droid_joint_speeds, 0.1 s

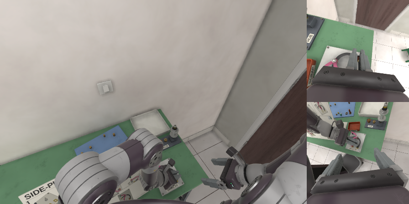R joints 53 8 31 136 65 43 14, 265 -234 256, 36 55 -75, 79 -61 -7, 94. L joints -43 32 68 86 162 52 -1, 313 -120 80, 34 -64 -69, -88 -48 1, 11. Torso joints 810. Base. Camera 22 -2 889, 72 1 -70, 1 -100 0

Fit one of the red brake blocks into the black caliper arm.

[0.00, 0.00, 0.00, 0.00, 0.01, 0.00, 0.00, 0.00, 0.00, 0.01, 0.02, 0.00, 0.00, 0.03, -0.01, 1.00, 0.000, 0.000, 0.000, 0.00]
